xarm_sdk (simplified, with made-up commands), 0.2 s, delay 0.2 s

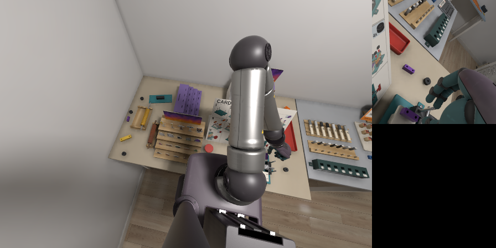R 267 -260 138, -17 0 -99, -3 -100 0, 20, tips 15 29 125, 24 65 126, 6 63 125, -10 40 66, -21 39 60. Base. Camera 2 165 880, 42 8 -90, 19 -98 0
arm.set_servo_cartesian([266.6, -260.0, 137.7, 179.8, 9.6, -1.6])
arm.set_gripper_position(174)
arm.move_thumb(14.8, 29.3, 124.6)
arm.move_index(23.9, 64.8, 125.7)
arm.move_middle(5.8, 63.0, 124.8)
arm.move_ring(-9.8, 40.0, 65.9)
arm.move_little(-21.1, 39.3, 59.7)
base.move(0.0, 0.0, 0.0)

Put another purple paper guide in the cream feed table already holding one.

arm.set_servo_cartesian([266.9, -260.0, 137.5, 179.8, 9.6, -1.6])
arm.set_gripper_position(633)
arm.move_thumb(14.7, -12.4, 123.4)
arm.move_index(15.6, 105.4, 124.0)
arm.move_middle(5.8, 44.8, 76.9)
arm.move_ring(-9.8, 40.1, 66.1)
arm.move_little(-21.6, 39.4, 59.1)
base.move(-0.1, 0.2, 0.0)
